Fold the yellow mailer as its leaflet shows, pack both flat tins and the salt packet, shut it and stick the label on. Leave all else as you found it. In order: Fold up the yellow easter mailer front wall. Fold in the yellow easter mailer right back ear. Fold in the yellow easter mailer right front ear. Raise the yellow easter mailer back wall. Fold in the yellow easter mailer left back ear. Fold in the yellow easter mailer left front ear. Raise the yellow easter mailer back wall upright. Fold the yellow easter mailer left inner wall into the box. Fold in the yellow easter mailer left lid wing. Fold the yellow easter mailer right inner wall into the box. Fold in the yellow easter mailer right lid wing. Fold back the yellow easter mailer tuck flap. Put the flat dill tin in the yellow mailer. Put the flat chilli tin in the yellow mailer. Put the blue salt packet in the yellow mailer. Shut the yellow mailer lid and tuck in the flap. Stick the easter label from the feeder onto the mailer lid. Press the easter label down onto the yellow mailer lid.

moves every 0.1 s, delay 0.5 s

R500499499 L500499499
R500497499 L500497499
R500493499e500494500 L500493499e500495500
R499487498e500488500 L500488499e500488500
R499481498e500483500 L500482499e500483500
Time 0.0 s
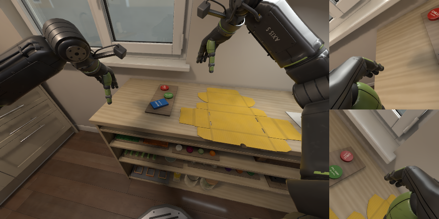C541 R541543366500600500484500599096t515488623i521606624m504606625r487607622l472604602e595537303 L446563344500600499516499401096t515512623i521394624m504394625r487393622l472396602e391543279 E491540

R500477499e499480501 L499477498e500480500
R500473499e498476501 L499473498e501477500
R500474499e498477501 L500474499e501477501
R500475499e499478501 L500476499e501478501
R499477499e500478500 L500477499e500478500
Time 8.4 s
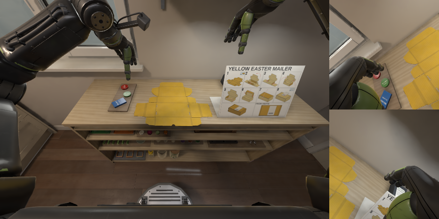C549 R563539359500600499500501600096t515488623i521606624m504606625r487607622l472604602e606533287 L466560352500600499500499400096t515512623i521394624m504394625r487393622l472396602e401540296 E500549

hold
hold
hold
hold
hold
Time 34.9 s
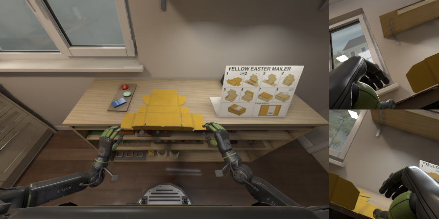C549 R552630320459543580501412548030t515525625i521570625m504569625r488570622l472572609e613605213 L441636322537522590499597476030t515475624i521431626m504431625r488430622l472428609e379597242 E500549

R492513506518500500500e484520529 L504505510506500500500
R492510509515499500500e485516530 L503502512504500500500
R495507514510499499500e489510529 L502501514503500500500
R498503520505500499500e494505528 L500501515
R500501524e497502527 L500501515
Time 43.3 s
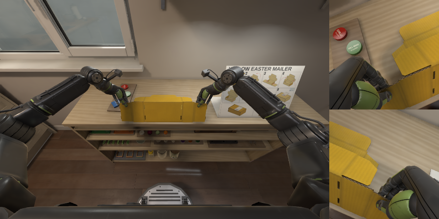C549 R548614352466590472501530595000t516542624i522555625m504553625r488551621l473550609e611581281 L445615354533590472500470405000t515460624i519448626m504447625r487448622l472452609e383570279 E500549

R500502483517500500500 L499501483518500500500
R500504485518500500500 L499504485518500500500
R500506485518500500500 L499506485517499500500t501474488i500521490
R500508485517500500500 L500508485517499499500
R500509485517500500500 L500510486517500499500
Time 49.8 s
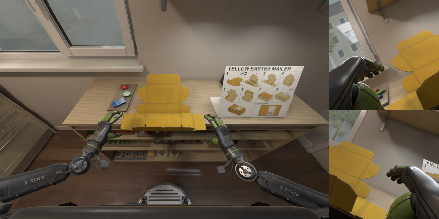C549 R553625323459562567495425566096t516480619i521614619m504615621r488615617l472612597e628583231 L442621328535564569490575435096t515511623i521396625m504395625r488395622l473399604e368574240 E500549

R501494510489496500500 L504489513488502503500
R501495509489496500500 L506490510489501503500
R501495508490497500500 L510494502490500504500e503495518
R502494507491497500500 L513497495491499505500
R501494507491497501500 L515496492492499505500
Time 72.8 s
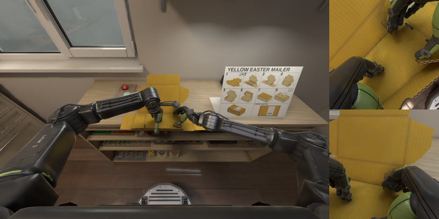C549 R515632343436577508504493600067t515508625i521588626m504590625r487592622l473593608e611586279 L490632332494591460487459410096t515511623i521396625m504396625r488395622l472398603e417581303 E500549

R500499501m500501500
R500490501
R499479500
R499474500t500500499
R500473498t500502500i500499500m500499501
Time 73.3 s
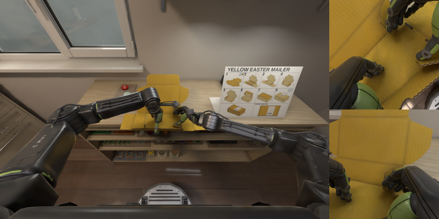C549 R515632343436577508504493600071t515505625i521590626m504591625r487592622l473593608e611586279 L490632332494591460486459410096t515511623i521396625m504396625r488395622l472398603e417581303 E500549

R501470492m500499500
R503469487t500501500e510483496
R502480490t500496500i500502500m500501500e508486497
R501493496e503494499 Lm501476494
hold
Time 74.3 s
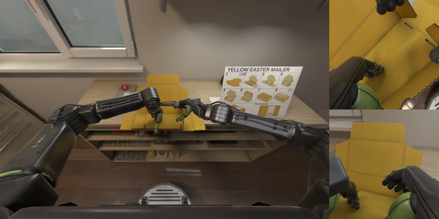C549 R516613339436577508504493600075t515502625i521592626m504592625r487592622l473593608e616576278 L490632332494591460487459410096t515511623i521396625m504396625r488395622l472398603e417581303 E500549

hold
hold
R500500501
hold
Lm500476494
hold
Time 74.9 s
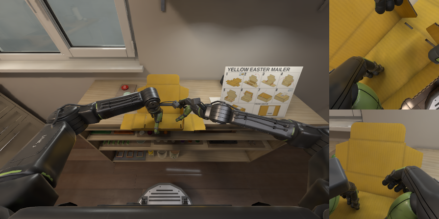C549 R516613339436577508504493600075t515502625i521592626m504592625r487592622l473593608e616576279 L490632332494591460487459410096t515511623i521396625m504396625r488395622l472398603e417580303 E500549

hold
hold
hold
hold
Lm501476494
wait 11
R511501502499496502500t500488499i500512499m500512500r500509500l499510495
R524501503498493503500t500478494i500524492m500522495r500524494l499518490
R531500505497492504500t500473490i500531484m500534485r500532487l498526482
R530501504497492504500t502472483i500526483m500525486r500529483l497524480
R527501505498492503500t498482487i500516488r500517488 Lm501477494
R526501505498493503500t499489491i500508494m500508494
R526501505497493503500t499492493l500503496
R526501505497493503500l500501498
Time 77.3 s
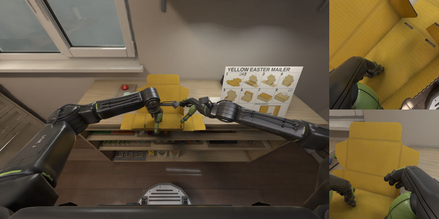C549 R524613340433574500495496600096t515483620i521613620m504612621r487613617l472609599e621571273 L490632332494591460487459410096t515511623i521396625m504396625r488395622l472398603e417581303 E500549

R524501505498492504500
R522503505498492504500t500500499 Lm501477495
R516509508498494505500
R506516514498497506500
R499522518498499507500
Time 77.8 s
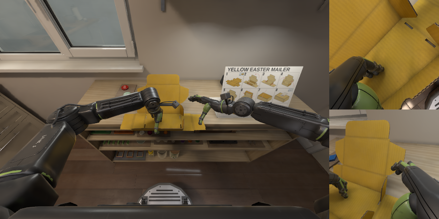C549 R539614341430570488482499598096t515464607i521630607m504630609r487630605l470624584e625564267 L490632332494591460487459410096t515511623i521396625m504396625r488395622l472398603e417581303 E500549

R496524519498499507500
R497524519498499507500
R498524519498499506500
R498518515499500505500
R498508508
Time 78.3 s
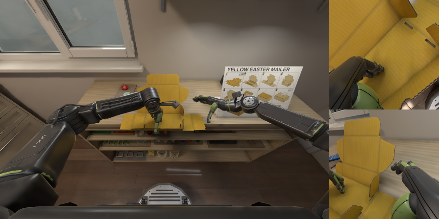C549 R546620347424561479474500597096t515464606i521630607m504631608r487630605l470623586e622573269 L490632332494591460487459410096t515511623i521396625m504396625r488395622l472398603e417581303 E500549

R499502502 Lm501477495
hold
hold
hold
hold
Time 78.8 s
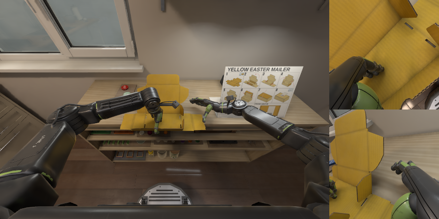C549 R545629354418553477473500596096t515464606i521630607m504631608r487630605l470623586e615584274 L490632332494591460487459410096t515511623i521396625m504396625r488395622l472398603e417580302 E500549

R499499500
hold
hold
hold
hold
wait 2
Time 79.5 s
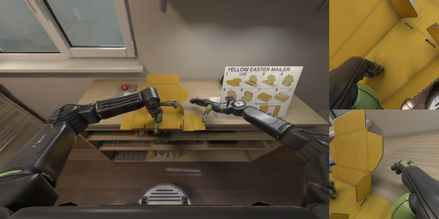C549 R545629354418553477473500596096t515464606i521630607m504631608r487630605l470623586e615584274 L490632332494591460487459410096t515511623i521396625m504396625r488395622l472398603e417580303 E500549

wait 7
R490502500499499501500 L498510498
R480505500499498502500
R476506500499498502500
R477505500499498502500
R477504499
R476503499e493501508
R478501497
R480501494500500501500 L498510498m500478495
R486501487500501505500
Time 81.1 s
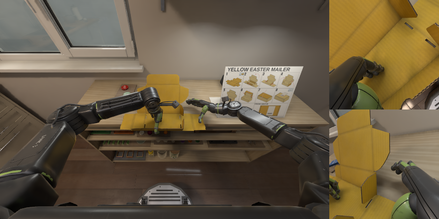C549 R538631354418551475471500596096t515464606i521630607m504631608r487630605l470623585e612586276 L490632332494591460487459410096t515511623i521396625m504396625r488395622l472398603e417580303 E500549

R492500481500501508500e504517481
R496500478500502508500i501500500e505520476
R496500478500502508500e504519476
R497500486i501499500e501512485
Ri501498501
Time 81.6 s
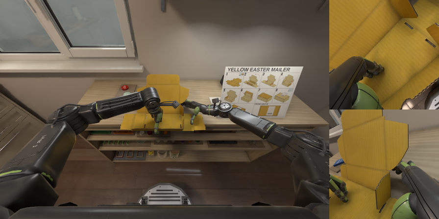C549 R526632351416548474470500595096t515464606i520630607m504631608r487630605l470624585e610589278 L490632332494591460487459410096t515511623i521396625m504396625r488395622l472398603e417581302 E500549

hold
Lm501479496
hold
hold
hold
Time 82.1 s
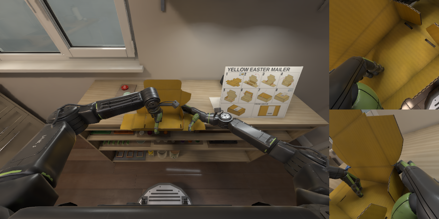C549 R524632342411538476473496596096t515464606i521631606m504631608r487630605l470624585e611597268 L490633332494591459487459410096t515511623i521396625m504395625r488395622l472398603e417581303 E500549

Ri500498501
hold
hold
hold
hold
Ri500500501
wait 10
Ri500498501
hold
Lm500479496
hold
hold
hold
hold
Lm501479496
R498500500
R494502499502506500500
R490504497504513499500
R488505496506517499500i500500501
R488504496506516499500
R492503497504511499500i500499501
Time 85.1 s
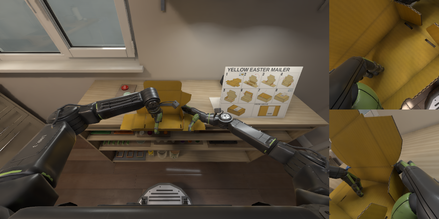C549 R524632342411538476473497596096t515464606i521629607m504631608r487630605l470624584e611597268 L490633332494591460487459410096t515511623i521396625m504396625r488395622l472398603e417581302 E500549

R496501499 L498510498
hold
hold
Rt501501502
Ri500498501
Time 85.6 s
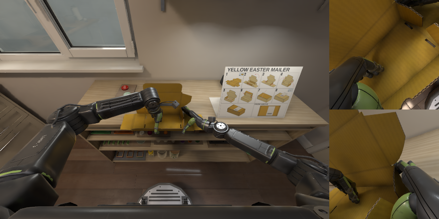C549 R519634342408540501496489599096t515463605i521631607m504631608r487630605l470624584e612600263 L490633332494591460487459410096t515511623i521396625m504396625r488395622l472398603e417581303 E500549

hold
hold
R496500501499500500500t501504503i500499500m500495503r500496503l501496504
R497499502498500501500t501502502i501500500m500487510r500488510l502489511
R498498503498500501500t501501500l502489511 Lm502479495
R499497504498500501500m500488509r500488509l501488510
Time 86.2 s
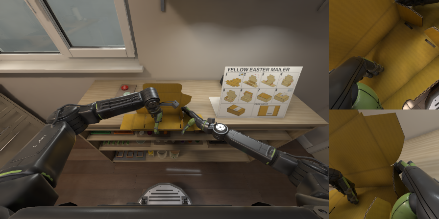C549 R519634342408540502497488599096t515464607i521630607m504631608r487630605l470624584e612600262 L490633332494591460487459410096t515511623i521396625m504396625r488395622l472398603e417581303 E500549

R499497503498500501500t501504503i500498502m500501498r500500499l500505496 Lm501478495
R500498503497500501500t501506505i499497502m500501497
R500498503497500501500t501508506i499496503m500501497r500502498l499508493
R501497504498500501500t502505504
Rt502503502r500501500
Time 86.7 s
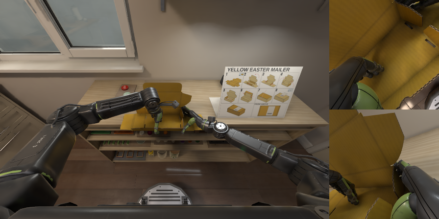C549 R520633342408539500496491600096t514464606i522630607m504621617r487620614l472611598e612598264 L490633332494591460487459410096t515511623i521396625m504396625r488395622l472398603e417581302 E500549

R499499502499500500500m500499501r501500500l499501499
Ri501499501
Rr500499500
hold
Rt501502501l500502498
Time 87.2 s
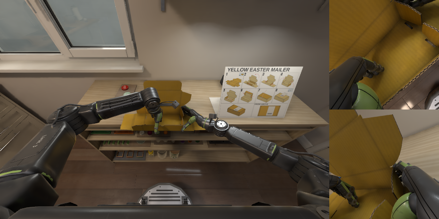C549 R520632343407537498496494600096t513470611i521626610m504621615r487621613l472615594e613597265 L490633332494591460487459410096t515511623i521396625m504396625r488395622l472398603e417581303 E500549

Rr500501500
hold
Ri500498501
hold
Rr500499500
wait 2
Rr500501500
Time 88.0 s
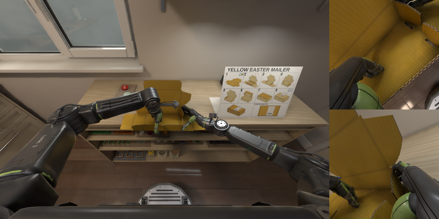C549 R520632344407537498496495600096t513469611i521625610m504621616r487620613l473614595e613597265 L490633332494591460487459410096t515511623i521396625m504396625r488395622l472398603e417581303 E500549

hold
hold
Rr500499500
hold
hold
Rr500501500
hold
Lm500478495
Rt501501501r500499500
hold
Ri501499501
Rr500501500
Lm501478495
hold
Rr500499500
hold
hold
hold
Rr500501500
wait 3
Rr500499500
hold
hold
Rr500501500
hold
hold
Rr500499500
hold
hold
Rr500501500
Ri500498501
hold
Rr500499500
hold
hold
Rr500501500
hold
hold
Rr500499500
hold
hold
Lm502477495
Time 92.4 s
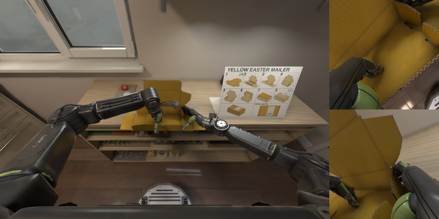C549 R520632344407537498496495600096t513469611i521625611m504620616r487621613l472615594e613597265 L490633332494591460487459410096t515511623i521396625m504395625r488395622l472398603e417581303 E500549

Rr500501500
hold
Ri501499501
Rr500499500
hold
hold
Rr500501500 Lm501477494
hold
hold
Rr500499500
hold
hold
Rr500501500
Ri500498501
hold
Rr500499500
hold
hold
Rr500501500
Lm500477494
hold
Rr500499500
hold
hold
Rr500501500
hold
hold
Rr500499500
Lm501477494
hold
Rr500501500
hold
hold
Rr500499500
hold
hold
Rr500501500
hold
hold
Rr500499500
hold
Lm502478495
Rr500501500
hold
hold
Rr500499500
hold
hold
Rr500501500
Lm501477494
hold
Rr500499500
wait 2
Ri501499501r500501500
hold
R499500500
Rr500499500
hold
R499500499
Rr500501500
hold
Rm500499501 Lm500478494
Ri500499501r500499500
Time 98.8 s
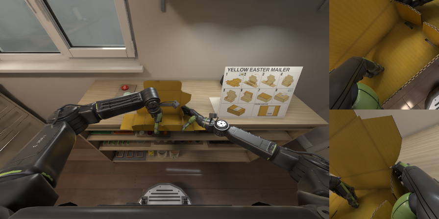C549 R520632344407537498496495600096t513470611i522625611m504620616r487621613l472615594e613597265 L490633332494591460487459410096t515511623i521396625m504395625r488395622l472398603e417581303 E500549

hold
Rm500498501 Lm500478495
Ri500498501r500501500
hold
R498500500
Rt501501501i500499500r500499500
Lm501478496
Rm500498501 Lm501479496
Rr500501500
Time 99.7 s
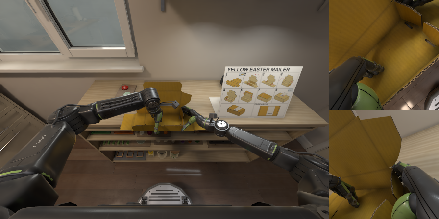C549 R521632343407537498496495600096t513470611i522625611m504620616r487620613l472615594e613597265 L490633332494591459487459410096t515511623i521396625m504395625r488395622l472398603e417581303 E500549

Ri500500501
hold
Rt501501501i500499501m500497501r500499501l499500500
Rt500502501i500497501
Rt500502502i500497502m500496502r500498501
Rt500503502r500498501l500501499
hold
Rt501505503i500497502m500495502l500501500 Lm501478495
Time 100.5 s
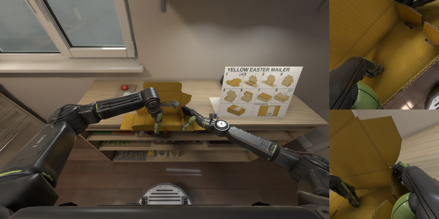C549 R520632343407538498496495600096t513470612i521625611m504620617r487621613l472615594e613597265 L490633332494591460487459410096t515511623i521396625m504395625r488395622l472398603e417581303 E500549

Rm500496501
Rt500501500i500499500m500499500
Rt500498499i500502499m500501499r500501499
Rt500495496i500504497m500504498r500504497l500503498
Rt499492494i500505496m500505497r500505496l500504497 Lm501478495
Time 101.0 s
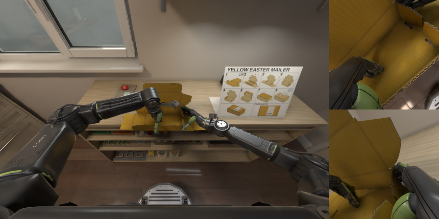C549 R520632343407537498496495600096t513471613i521623613m504618618r488619614l472614596e613597265 L490633332494591460487459410096t515511623i521396625m504395625r488395622l472398603e417581303 E500549

Rt500495495
Rt500498497i500502498m500502498
Rt500499498i500501499
hold
hold
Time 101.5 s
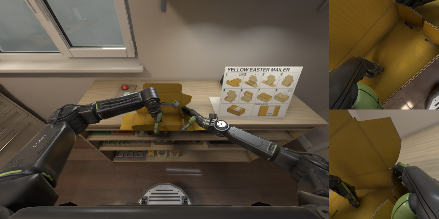C549 R520632343407537498496495600096t513472614i521624612m504620617r487620613l472615594e613597265 L490633332494591460487459410096t515511623i521396625m504395625r488395622l472398603e417581303 E500549

hold
Rt501501501
hold
Rt503498499i500501499m500491507r500492507l500490508
Rm500488508r500489508l500488509
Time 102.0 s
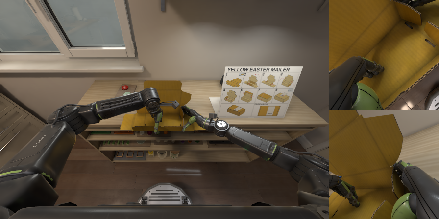C549 R520632343407538498496495600096t513466607i521628608m504623614r487624610l472617593e613597265 L490633332494591460487459410096t515511623i521396625m504395625r488395622l472398603e417581303 E500549

Rt502499500m500496503r500494504l500494505
Rt501506505i500496503m500500498r500502498l499509492
Rt500514509i500492505m500500497
Rt500517510i500490506m500496499
Rt500509505i500495503
Rt500509504i500490506m500486505r500497501l500498502
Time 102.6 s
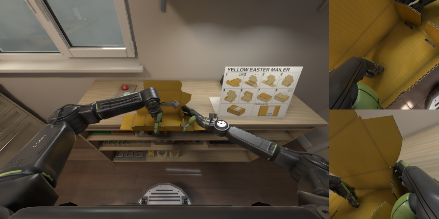C549 R520632343407538498496495600096t515464606i521629607m504617620r487617616l473605602e613597265 L490633332494591460487459410096t515511623i521396625m504395625r488395622l472398603e417581302 E500549

Rt500508504i500491506m500486506
Rt500509505i500491506m500486506l500497502
Rt500511505i500492504m500487504l500498502
Rt499513505i500492504m500486504l500498502
Ri500491504m500485504l500498502
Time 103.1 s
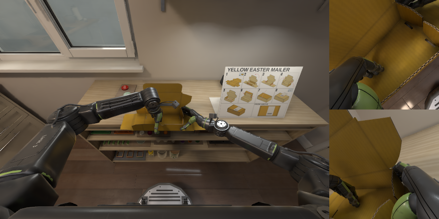C549 R520632343407538498496495600096t515477616i521620613m504617617r487620613l472614595e613597265 L490633332494591460487459410096t515511623i521396625m504395625r488395622l472398603e417581303 E500549

Ri500492504
hold
hold
hold
Rt499511504m500484504
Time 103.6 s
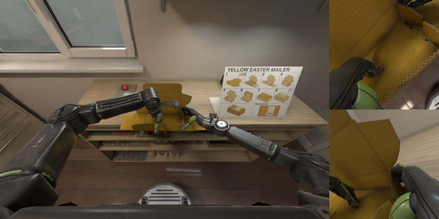C549 R521632344407538499497495600096t515478617i521617616m504614621r487618614l472610598e613597265 L490633332494591460487459410096t515511623i521396625m504395625r488395622l472398603e417581302 E500549

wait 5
Rm500483504 Lm501477495
hold
hold
R497501498
hold
Lm501477494
hold
Rt500509503i500494503m500488502 L498506497t500504499i500494497m501472491r500494497l500496498
Rt500507502i500495502m500490502 L498495496t500510495i500492495m501469487r500491495l500491494
Rt500506502i500496502m500491502r500501500 L496482495498500500500i500492496m501468486
Rt500504502i500497502m500490502 L489468493504500499500i500493496m500488492
R499501498t499504501 L483459490509500498500m499513505r500498499
R499503496t499503501 L479456488513500498500m499520508
R499505496i499497501r500499500 L476461491514500496500t500500499m499518507
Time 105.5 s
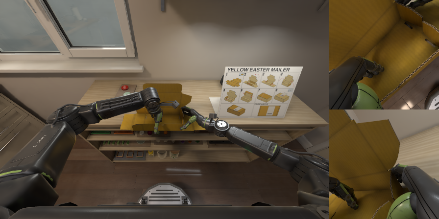C549 R521632344407538500498494600096t515478617i521617616m504614622r487618614l472609599e613597264 L490632331494591459487458410096t515514622i521395624m504389624r488392621l472396602e417580302 E500549

R499504497499499500500m499490502 L470476500511500491500e460491477
Rm498491502 L464490509508500487500m500503501e451498465
R499503498t497502501r500501500 L462497512507500485500
Ri500498502 L462498511508500485500t501500500
Ri501498501 L462498511508500485500t499500500
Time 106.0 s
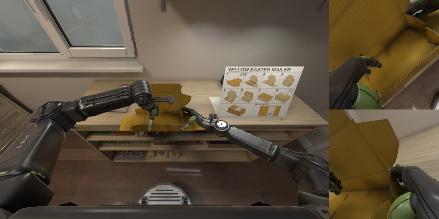C549 R520632342407537499496494600096t516478617i522618616m505614622r487619614l472609599e613598263 L483614327496596473486472405096t515521618i521386620m504380619r488385617l472389597e405573298 E500549

Rt496503500 L463500510507501485500t499500500
Rr500499500 L465508508502505486500t499500500
L468515506498509487500
L469518506497511487500
L471519508497510487500
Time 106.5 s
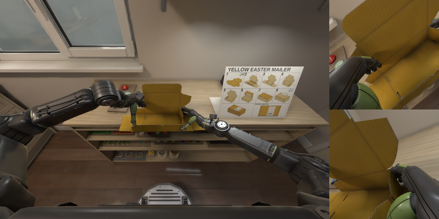C549 R521633342407537498496494600096t517477617i521618616m505614622r487619614l472609599e613598263 L465609333521597488482492402096t516520618i521386620m504385621r488385617l472389597e381572276 E500549

L478521514497506487500
L489525521496503488500
L500528529496499488500
L507526529497497490500
L506516517498497495500
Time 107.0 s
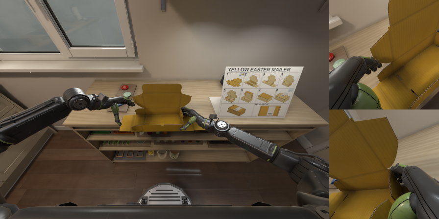C549 R521633343407537498496495600096t518479617i522618616m505615622r487618614l472609599e613598263 L448616337543589484469499405096t515520618i521386620m504385621r488385617l472389597e373571261 E500549

hold
L500499499
hold
L503501499501501500500
L512506498501505500500e505502507
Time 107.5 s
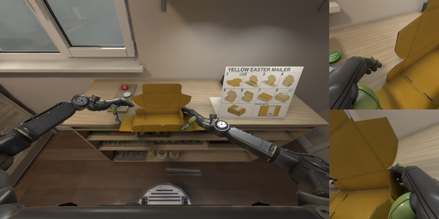C549 R521633342407537498496495600096t518479617i522618616m505615622r487618614l472609599e613598263 L446629350561577479467500405096t515520618i521386620m504385621r488385617l472389597e380583268 E500549

L518510494501508500500e508506509
L514507487500506500500
L508503479500503500500
L504500474500502500500
L504499472
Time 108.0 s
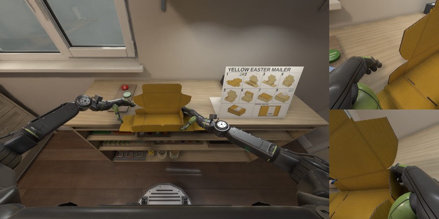C549 R521633342407537498496495600096t518479617i522618616m505615622r487618614l472609599e613598263 L447630350561577479467500406096t515520618i521386620m504385621r488385617l472389597e381583269 E500549

L507499473500501500500
L510500477500499500500i501502501
L513500488500493500500i502503501
Ri501498502m498490502r500501500l499499501 L515500498500486500500
L517499502500483500500i502503501
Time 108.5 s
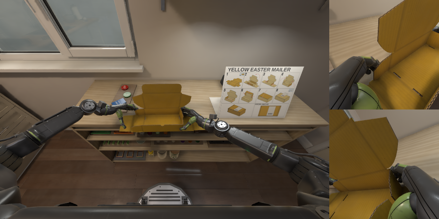C549 R521633342407537498496495600096t518479617i522618616m505615622r487618614l472609599e613598263 L452633341559577474459500409096t515520618i520385619m504385621r488385617l472389597e378583265 E500549

Rl500498501 L516498502500485500500e500496504
L510498502500492499500i502501500e501498504
L505498501i503500500
hold
hold
